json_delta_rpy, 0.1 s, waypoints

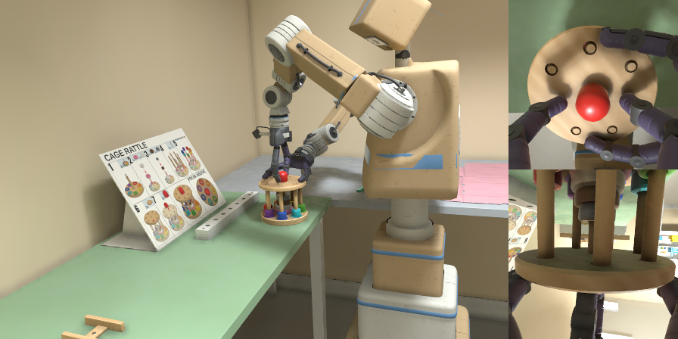R 367 11 126, 16 96 -24, -99 16 0, 106, tips 0 -62 146, 0 61 147. L 367 23 138, 0 0 -100, 1 -100 0, 52, tips 0 35 146, 0 -34 146. Base. Camera -115 1278 495, 40 -88 -24, -91 -40 -7

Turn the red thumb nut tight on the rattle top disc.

{"right": {"position": {"x": 0.0, "y": -0.2, "z": 5.1}, "rotation": {"roll": -1.5, "pitch": 0.2, "yaw": -0.1}, "grip": 0.79, "thumb": {"thumb_x": 0.0, "thumb_y": 1.4, "thumb_z": 0.3}, "index": {"index_x": 0.0, "index_y": -4.1, "index_z": 0.7}}, "left": {"position": {"x": 0.5, "y": 0.7, "z": 16.4}, "index": {"index_x": 0.0, "index_y": -0.7, "index_z": 0.0}}}
